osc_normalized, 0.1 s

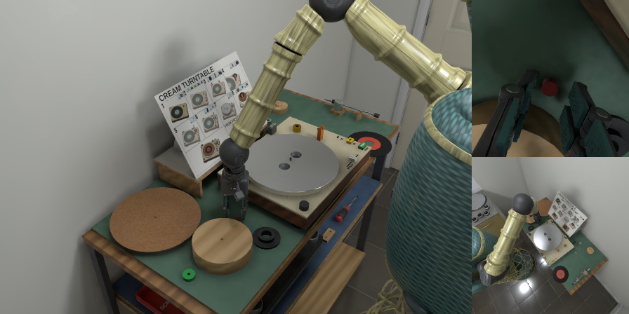R 627 124 62, 0 -1 -100, -86 -51 1, 36. Base. Camera -1 925 1042, 49 -63 -60, -80 -61 -1

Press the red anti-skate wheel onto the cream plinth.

[-0.002, 0.004, -0.048, 0.000, 0.000, 0.000, 0.35, 0.000, 0.000, 0.000]
